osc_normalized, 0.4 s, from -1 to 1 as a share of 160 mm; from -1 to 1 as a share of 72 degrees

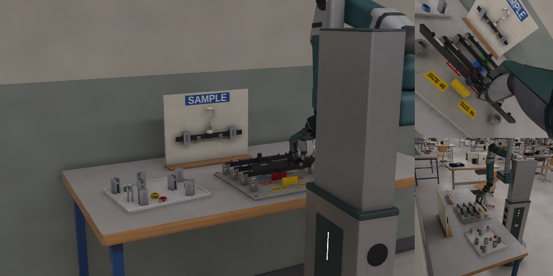R -20 433 91, 3 5 -100, -20 98 4, 3, tips 14 36 125, 22 55 125, 3 52 124. Base. Camera -863 -1111 593, 30 93 -23, 95 -31 -1

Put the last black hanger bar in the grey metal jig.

[0.010, 0.016, -0.170, -0.025, -0.015, 0.011, 1.00, 0.000, 0.000, 0.000, 0.000, 0.000, 0.000, 0.000, 0.000, 0.000, 0.000, 0.000, 0.000]
